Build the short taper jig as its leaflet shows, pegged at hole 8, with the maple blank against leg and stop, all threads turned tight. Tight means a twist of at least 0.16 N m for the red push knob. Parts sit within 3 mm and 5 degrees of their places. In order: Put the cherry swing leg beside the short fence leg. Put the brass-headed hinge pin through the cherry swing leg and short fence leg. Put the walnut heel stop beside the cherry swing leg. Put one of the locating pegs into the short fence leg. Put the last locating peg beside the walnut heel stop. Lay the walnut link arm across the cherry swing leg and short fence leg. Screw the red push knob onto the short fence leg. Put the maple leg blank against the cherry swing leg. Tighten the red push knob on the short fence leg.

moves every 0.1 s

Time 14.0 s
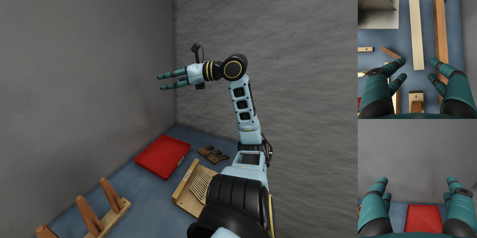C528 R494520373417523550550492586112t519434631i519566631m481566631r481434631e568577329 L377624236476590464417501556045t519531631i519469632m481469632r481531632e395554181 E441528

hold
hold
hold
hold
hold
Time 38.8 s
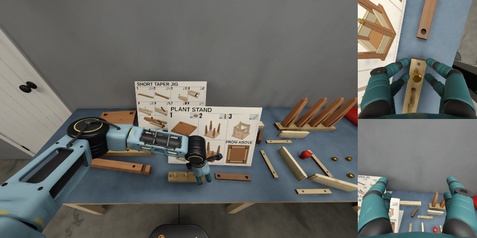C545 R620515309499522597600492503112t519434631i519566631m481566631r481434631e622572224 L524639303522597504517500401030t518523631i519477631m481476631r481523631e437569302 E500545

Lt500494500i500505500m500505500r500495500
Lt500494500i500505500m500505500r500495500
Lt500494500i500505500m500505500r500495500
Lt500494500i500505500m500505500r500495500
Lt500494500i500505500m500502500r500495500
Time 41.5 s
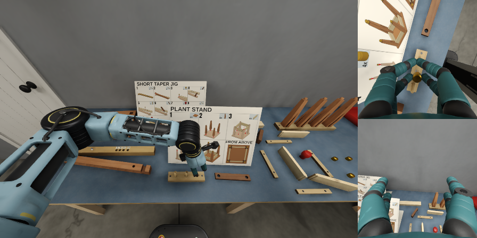C545 R620515309499522597600493503112t519434631i519566631m481566631r481434631e621572225 L516620305523597506525500403000t518504631i519492631m481483631r481516631e426559302 E500545

L427478511500485501500e434485480
L424487512499485501500t500498499e433489473
L422494512499484501500e433493466
L422499512499483501500e438496461
L421502512499482501500e440497455
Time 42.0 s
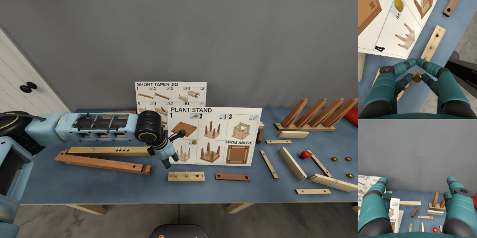C545 R620516309499522597600492503112t519434631i519566631m481566631r481434631e622573224 L487615311521597510544500410000t518504630i519491630m481483631r481516631e401556292 E500545

L421504512499482501500e447497452
L421505512500482501500
L421506512500481502500
L421507512500481502500
L421507512499480502500
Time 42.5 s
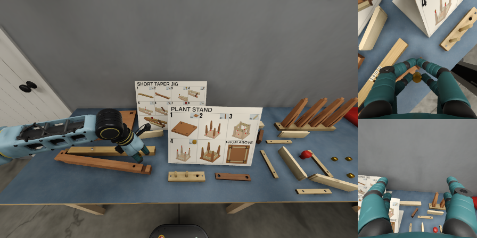C545 R620515310499522597600492503112t519434631i519566631m481566631r481434631e622572225 L458616317517597515564500424000t518504630i519491630m481483631r481516631e381555272 E500545

L421507512499480501500
L421506512500480501500
L421506512500480501500
L421506512500481501500i500503499
L421506512500481501500
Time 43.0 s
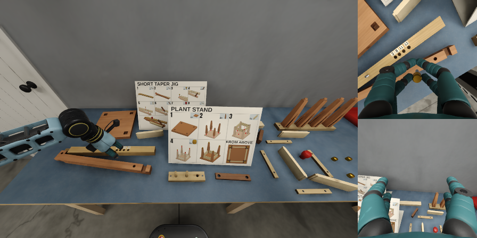C545 R620515310499522597600492503112t519434631i519566631m481566631r481434631e622572225 L428619323513598518582500443000t518504630i519491630m481483631r481516631e373555254 E500545

L421507512500481502500
L421506512500481502500
L421506512499481501500
L422506512500482501500
L422506512500482501500
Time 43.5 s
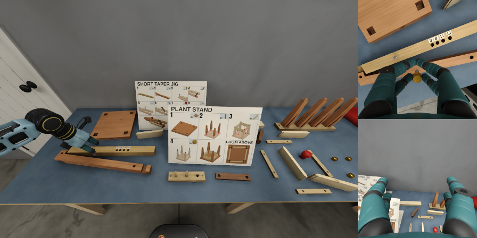C545 R620515310499522597600492503112t519434631i519566631m481566631r481434631e622572225 L397621329508598520594500465000t518504630i519491630m481483631r481516631e371554246 E500545

L422506512500483501500
L422506512500483501500
L422506513500484501500
L422506513500485502500
L424508512500486502500e505502525
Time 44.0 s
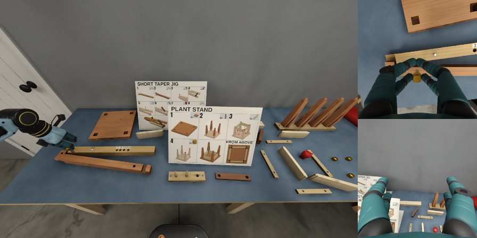C545 R620515310499522597600492503112t519434631i519566631m481566631r481434631e622572225 L367624334503598520599500486000t518504630i519491630m481483631r481516631e371555248 E500545

L433512511500488502500e506503528
L445515508500490502500i500504499e508505527
L463512506e506504522
hold
L492502501
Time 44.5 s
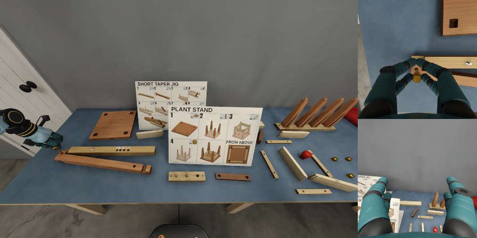C545 R620515310499522597600492503112t519434631i519566631m481566631r481434631e622572224 L347629338500598520600500499000t518504630i519491630m481483631r481516631e374557257 E500545

L498500500501499501500
hold
hold
L501501498501500499500
L502502497501500498500
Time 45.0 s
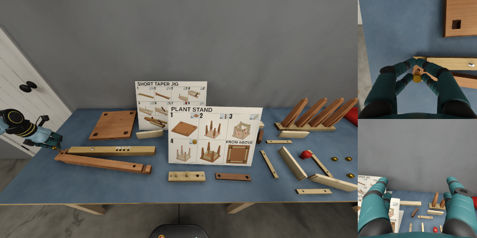C545 R620515310499522597600492503112t519434631i519566631m481566631r481434631e622572225 L347629338499598521600501499000t518504631i519491630m481483631r481516631e374557258 E500545

L502504497
L502504498
L501505499
L501505499
L501505499
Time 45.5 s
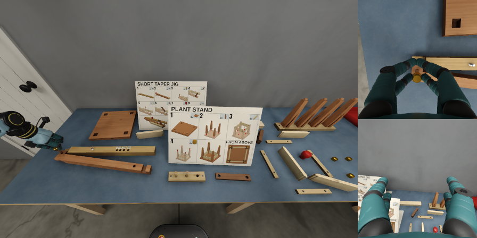C545 R620515310499522597600492503112t519434631i519566631m481566631r481434631e622572225 L347631338501598521600499499000t518504631i519491630m481483631r481516631e374557257 E500545

L500504499
hold
L500501499
hold
hold
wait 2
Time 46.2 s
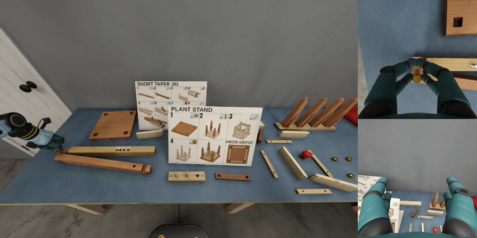C545 R620515310499522597600492503112t519434631i519566631m481566631r481434631e622572225 L347633338501598521600499499000t518504631i519491630m481483631r481516631e374558258 E500545

L500504499
L500508499
L500508500
L501506501
L501504501
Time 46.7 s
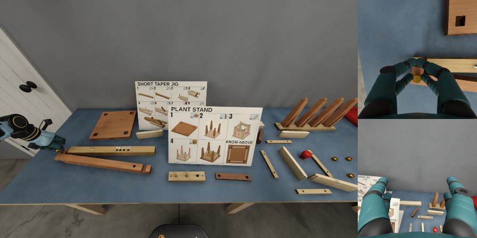C545 R620515310499522597600492503112t519434631i519566631m481566631r481434631e622572225 L347635338501598521600499499000t518504631i519491630m481483631r481516631e375558259 E500545

L501503501
L501503500t500499499i500503498
L501503499
L500503499i500503499
L498502499t500498499
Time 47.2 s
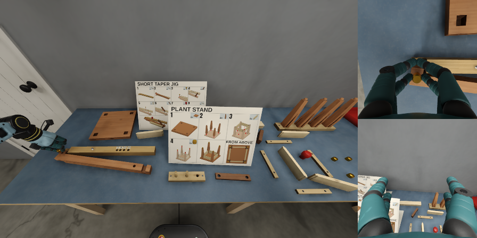C545 R620515310499522597600492503112t519434631i519566631m481566631r481434631e622572225 L347636338501598521600499499000t518505630i519492630m481483631r481515631e375559259 E500545

L499501498
L500501498
L500503498
L500505499
L500506499
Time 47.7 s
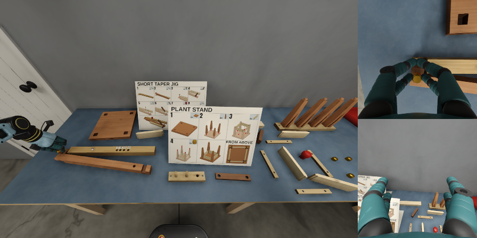C545 R620515310499522597600492503112t519434631i519566631m481566631r481434631e622572225 L347637338501598521600499499000t518505630i519491630m481483631r481516631e375559259 E500545

L501506499
hold
L500502499
L500501499
hold
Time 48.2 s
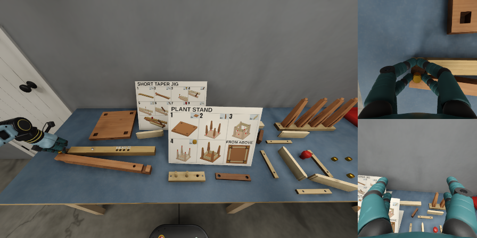C545 R620515310499522597600492503112t519434631i519566631m481566631r481434631e622572225 L347639338501598521600499499000t518505630i519491630m481483631r481516631e375560260 E500545

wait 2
Lt500499500i500502499m500504499r500496499
Lt500508501i500494500m500500499r500501500
Lt500517501i500487501m500495500r500506500
Lt500518500i500485501m500493500r500507500
Lr500506500
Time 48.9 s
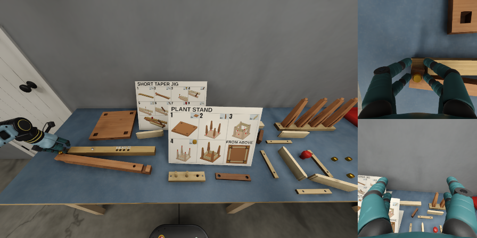C545 R620515310499522597600492503112t519434631i519566631m481566631r481434631e622572225 L347639338501598521600499499026t518522631i519479631m481478631r481521631e375560260 E500545

Lt500505500
Lm500499500
Lt500499500i500500499
Lt500499500i500501500
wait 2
R500515504498502500500t500512500i500488500m500488500r500512500 L500487499
R499530510496503500500 L502475499501501500500i500501500m500501500
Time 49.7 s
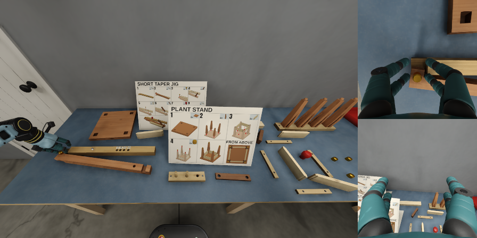C545 R620516310499523597600492502110t519437632i519563632m481563632r481437632e622572224 L347639338501598521600499499030t518523631i519477631m481476631r481524631e375559259 E500545

R499548516493506500500t500511499i500489499m500489499r500511499 L512463497504505500500t500495499i500507498m500508498r500493498
R498558519491507501500t500510499i500490499m500490499r500510499 L524458495507509500500t500498500i500502500m500502500r500497500
R498564521489508501500t500512500i500489500m500489500r500511500 L539459492510514499500t500494499i500509498m500509498r500491498
R498566522488509502500t500513500i500488500m500488500r500512500e493509485 L550463491512517499500t500500501i500498501m500498501r500501501
R498567523487510502500t500513500i500488500m500488500r500512500e496503486 L556470490513520498500
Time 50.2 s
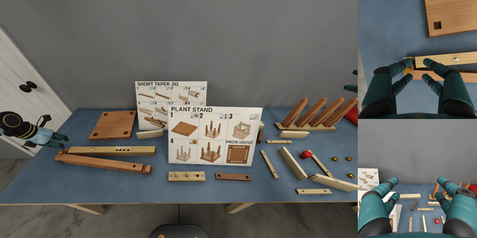C545 R620537318508534594600493494071t519458631i519545631m481545631r481455631e619579220 L357624336504595530599500487019t518519631i519483630m481483630r481517630e371555247 E500545

R498567523487511503500t500512500i500488500m500488500r500512500e498499489 L559475489513521497500i500496501m500496501
R497567523486511503500t500512500i500488500m500488500r500512500e502493494 L559478490514521495500t500501500
R497567523486511503500t500511500i500488500m500488500r500512500 L558479490514521494500
R497567524485512504500t500505500i500489500m500489500r500511500 L558480489513522494500
R498567524485512504500t500504500i500495500m500495500r500505500 L559480489513522493500
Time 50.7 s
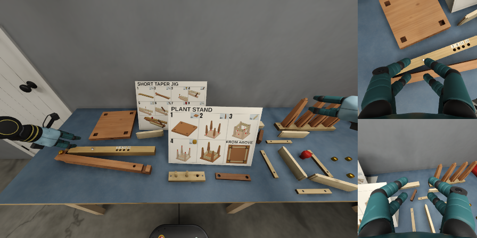C545 R619564328520551584598495480037t519475631i519528631m481528631r481472631e619577218 L379615333518588544592501461025t518521631i519479631m481479631r481521631e370553233 E500545

R498568524485512505500t500501500 L562480489513522492500
R498568523486512505500t500507499i500492498m500492498r500508498 L563481490512521492500
R498567523486512506500t500501500i500499500m500499500r500501500e512467528 L559487490510518492500e501503489
R498567523486512506500i500499500m500499500r500501500 L551495491508515493500
R498567524487512506500 L535499494506510495500
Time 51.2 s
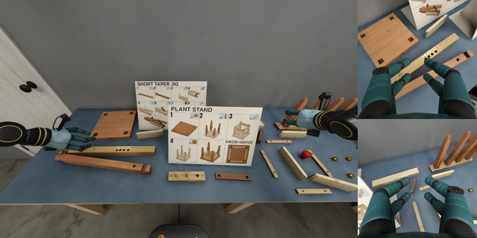C545 R618591337527568569594498465029t519478631i519523631m481523631r481477631e624566227 L402609329537579549579501439025t518521631i519479631m481479631r481521631e370553227 E500545

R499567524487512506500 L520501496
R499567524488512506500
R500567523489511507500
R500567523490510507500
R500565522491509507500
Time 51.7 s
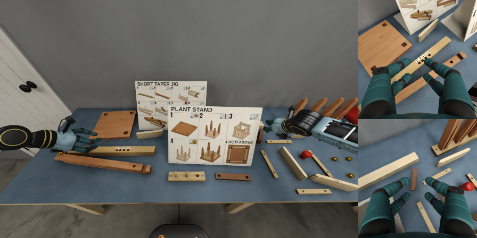C545 R618618346530580552588499452030t519477631i519523631m481523631r481477631e623546249 L407609328542576550576501435025t518521631i519479631m481479631r481521631e371553227 E500545

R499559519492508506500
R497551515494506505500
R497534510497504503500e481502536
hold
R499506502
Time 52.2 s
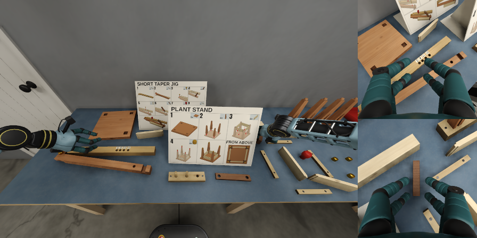C545 R618637352528586543584500445030t519477631i519523631m481523631r481477631e615544268 L407609328542576549576501435025t518521631i519479631m481479631r481521631e371553226 E500545

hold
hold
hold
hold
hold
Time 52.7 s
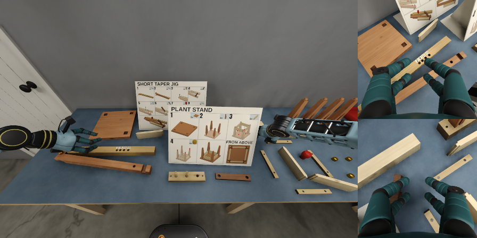C545 R618637352528586543583500445030t519477631i519523631m481523631r481477631e615544268 L407609328542576549576501435025t518521631i519479631m481479631r481521631e371553226 E500545

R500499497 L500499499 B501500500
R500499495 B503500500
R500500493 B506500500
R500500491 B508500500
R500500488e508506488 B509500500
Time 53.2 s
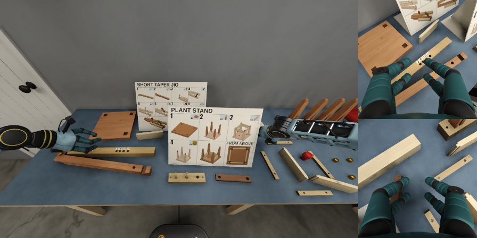C545 R618637351528585543584500445030t519477631i519523631m481523631r481477631e616544268 L407609328542576549576501435025t518521631i519479631m481479631r481521631e371553227 E500545

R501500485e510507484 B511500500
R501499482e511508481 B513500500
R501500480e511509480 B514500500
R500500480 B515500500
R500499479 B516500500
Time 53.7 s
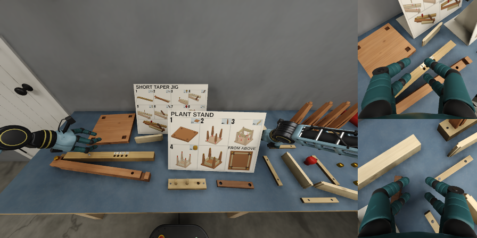C545 R618637344528585543583500445030t519477631i519523631m481523631r481477631e620547260 L407609328542576549576501435025t518521631i519479631m481479631r481521631e371553227 E500545

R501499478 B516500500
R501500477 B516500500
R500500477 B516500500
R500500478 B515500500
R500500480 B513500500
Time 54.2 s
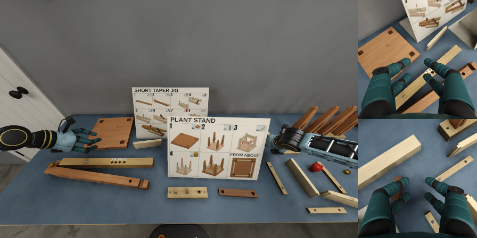C545 R618637336529585543584500445030t519477631i519523631m481523631r481477631e623550250 L407609328542576549576500435025t518521631i519479631m481479631r481521631e370553227 E500545

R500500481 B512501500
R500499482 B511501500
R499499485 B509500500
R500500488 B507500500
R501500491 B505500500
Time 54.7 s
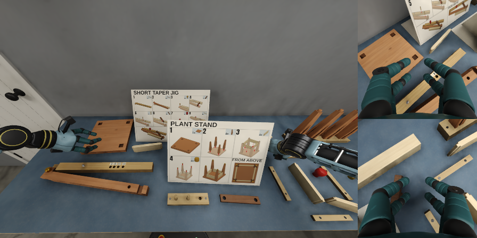C545 R618637329529586543583500445030t519477631i519523631m481523631r481477631e625554242 L407609328542576549576500435025t518521631i519479631m481479631r481521631e371553226 E500545

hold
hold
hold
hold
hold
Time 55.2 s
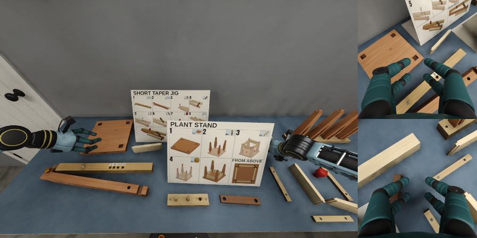C545 R618637329528585543584500445030t519477631i519523631m481523631r481477631e625555241 L407609328542576549576501435025t518521631i519479631m481479631r481521631e371553227 E500545

R496493503494501505500
R492486506489502510500
R486483507484502514500e493473528
R482485505482502516500e491469533
R481489502481502517500
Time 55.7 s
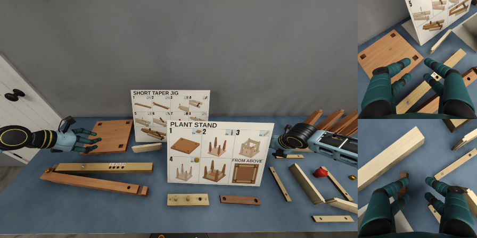C545 R614634330518593531582503443030t519477631i519523631m481523631r481477631e624549248 L407609328542576549576501435025t518521631i519479631m481479631r481521631e370553227 E500545

R480494499480503518500
R479497497480503519500e485479535
R477501497481503519500e483482536
R477505497482503517500e482487535
R479509497485502515500e483494533
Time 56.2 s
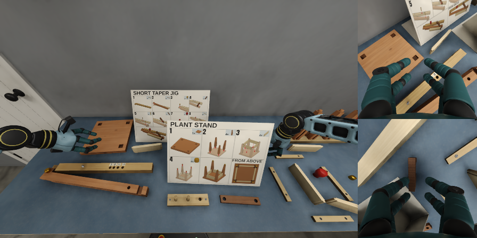C545 R605634329495600505579507439030t519477631i519523631m481523631r481477631e619541260 L407609328542576549576501435025t518521631i519479631m481479631r481521631e370553227 E500545

R485508497489501511500e487497523
R491505498
hold
hold
hold
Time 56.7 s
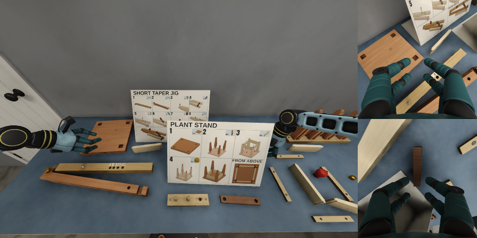C545 R601636328486599496577509437030t519477631i519523631m481523631r481477631e616540266 L407609328542576549576501435025t518521631i519479631m481479631r481521631e371553226 E500545

hold
R498509499501502500500
R496518499e493500511
R496525498e490501516
R498525499500501500500e488501518
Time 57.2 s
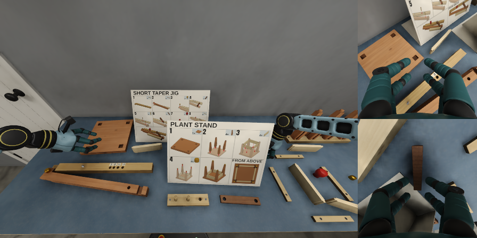C545 R600641328485599496576509436030t519477631i519523631m481523631r481477631e614540269 L407609328542576549576501435025t518521631i519479631m481479631r481521631e371553227 E500545

R500518499500501500500e491501513
R500510499
hold
Rt500505500i500495500m500495500r500505500
hold
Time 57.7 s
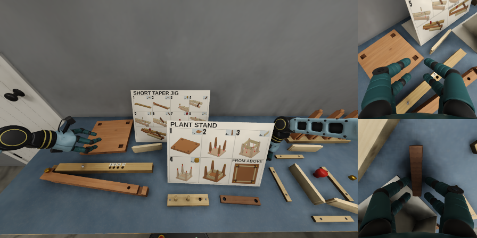C545 R600645328485599496576509436026t519479631i519521631m481521631r481479631e612540272 L407609328542576549576501435025t518521631i519479631m481479631r481521631e371553226 E500545

Rt500505500i500495500m500495500r500505500
Rt500505500i500495500m500495500r500505500
Rt500505500i500495500m500495500r500505500
Rt500505500i500495500m500495500r500505500
Rt500499500i500501500m500495500r500505500
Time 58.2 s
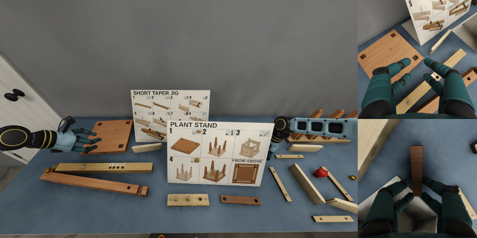C545 R600645328485599496576509436015t519485632i519516632m481514631r481486631e612540272 L407609328542576549576501435025t518521631i519479631m481479631r481521631e371553226 E500545

Rt500499500m500495500r500505500
Ri500500499m500495500r500505500
Rt500505498i500493498m500495498r500505498
Rt500512495i500483493m500486493r500514493
Rt500514495i500480492m500484492r500515492
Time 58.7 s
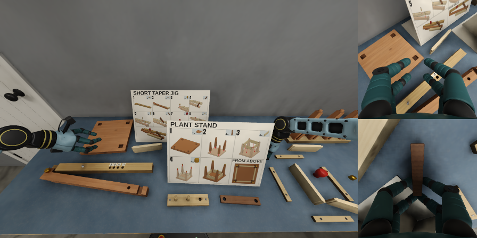C545 R600645328485599496576509436013t519486630i519515631m481506629r481494629e612540272 L407609328542576549576501435025t518521631i519479631m481479631r481521631e371553226 E500545

Rm500487493
Rt500514494i500477490m500485492r500515492
Rt500516492i500474487m500482489r500518489
Rt500518492i500472486m500480488r500520488
Ri500471485
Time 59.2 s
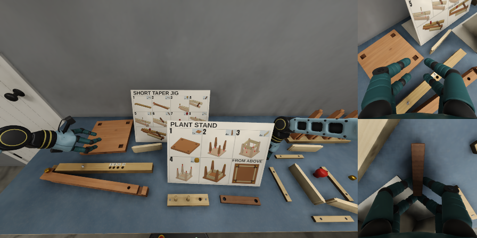C545 R600645328485599496576509436012t519487630i519515631m481505628r481495628e612540272 L407609328542576549576501435025t518521631i519479631m481479631r481521631e371553226 E500545

Rr500520488
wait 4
R501499498
hold
hold
R500499499
hold
hold
R500494499
R502487497
